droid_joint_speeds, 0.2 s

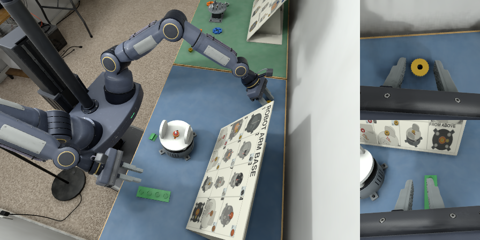R joints -38 -2 -46 134 86 8 59, 445 -218 137, 74 27 -62, 35 -94 0, 22. L joints 7 55 -12 61 11 16 154, 763 342 23, 71 1 -71, 1 -100 0, 46. Torso joints 467. Base. Camera 728 -330 813, -31 45 -84, 89 45 -9

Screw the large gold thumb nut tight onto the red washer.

[0.00, 0.00, 0.00, 0.00, 0.00, 0.00, 0.00, 0.80, 0.01, 0.00, 0.00, -0.01, 0.00, 0.01, -0.01, 0.94, 0.000, 0.000, 0.000, 0.00]
